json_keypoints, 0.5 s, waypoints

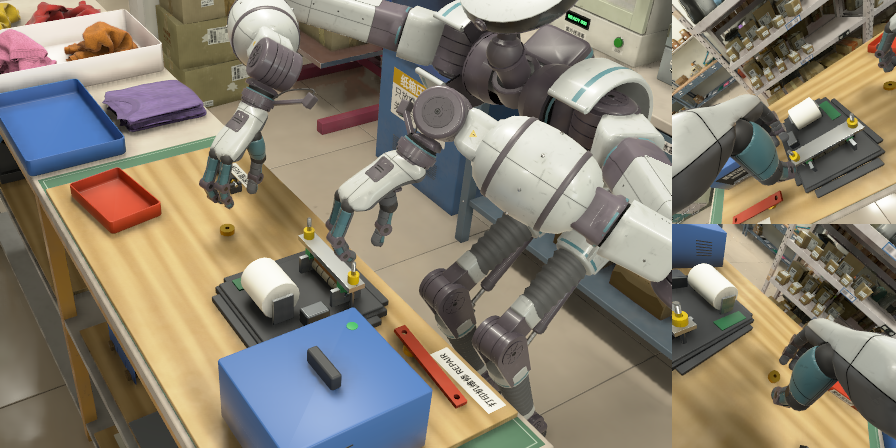R 720 -110 953, 0 0 -100, 97 23 0, 44, tips 22 26 153, 30 90 154, 6 90 154. L 659 219 1020, 0 -3 -100, -100 5 0, 40, tips 21 -28 153, 30 -88 154, 6 -88 155. Base. Camera 1303 1100 1815, -46 -68 -57, -84 54 3
{"right": {"points": [720.6, -110.5, 1072.5, 689.2, -117.6, 952.6, 751.3, -103.1, 952.5], "thumb": [21.6, 26.0, 152.9], "index": [30.1, 90.0, 154.4], "middle": [6.0, 90.3, 154.4]}, "left": {"points": [659.2, 222.4, 1139.9, 629.3, 220.0, 1019.8, 689.4, 217.2, 1020.0], "thumb": [21.4, -27.6, 153.4], "index": [30.0, -88.1, 154.4], "middle": [6.0, -88.4, 154.9]}, "base": [0.0, 0.0, 0.000]}

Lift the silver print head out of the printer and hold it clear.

{"right": {"points": [720.1, -110.7, 1071.6, 688.4, -117.7, 951.7, 751.0, -103.0, 951.5], "thumb": [21.5, 25.1, 152.9], "middle": [6.0, 89.8, 154.2]}, "left": {"points": [673.1, 138.1, 1099.9, 643.2, 139.2, 979.8, 703.8, 137.6, 980.0], "thumb": [21.7, -27.5, 153.3], "index": [29.6, -88.3, 154.5], "middle": [6.0, -88.3, 154.9]}, "base": [0.0, 0.1, 0.000]}
